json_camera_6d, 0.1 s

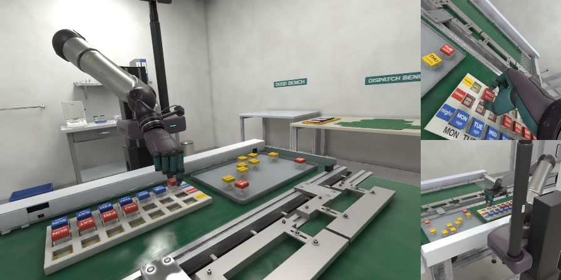R -95 102 553, 8 98 20, 61 12 -78, 14, tips 15 26 124, 15 66 125, 7 45 63, -11 42 56, -22 41 51. Base. Camera 286, -8 -98 -21
{"arm": {"position": [-0.095, 0.102, 0.553], "rotation": [0.787, -0.185, 0.589, 0.612, 0.116, -0.782], "gripper": 0.014, "thumb": [0.015, 0.026, 0.124], "index": [0.015, 0.066, 0.125], "middle": [0.007, 0.045, 0.063], "ring": [-0.011, 0.042, 0.056], "little": [-0.022, 0.041, 0.051]}, "base": [0.000, 0.000, 0.000]}

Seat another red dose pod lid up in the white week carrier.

{"arm": {"position": [-0.149, 0.111, 0.535], "rotation": [0.797, -0.184, 0.575, 0.599, 0.121, -0.792], "gripper": 0.000, "thumb": [0.016, 0.043, 0.120], "index": [0.017, 0.050, 0.121], "middle": [0.007, 0.045, 0.063], "ring": [-0.011, 0.043, 0.055], "little": [-0.022, 0.041, 0.051]}, "base": [0.000, 0.000, 0.000]}
